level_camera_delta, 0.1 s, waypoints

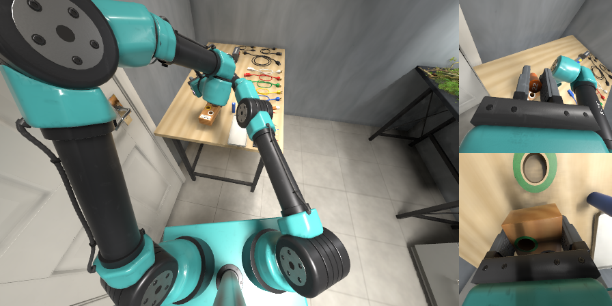R -87 646 795, 3 99 12, 94 1 -33, 75. L -136 376 601, -50 29 81, 81 -17 56, 21. Camera 1488, 0 84 55, 100 0 0

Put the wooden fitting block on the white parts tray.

R523404502522495508490 L502500500500500500479
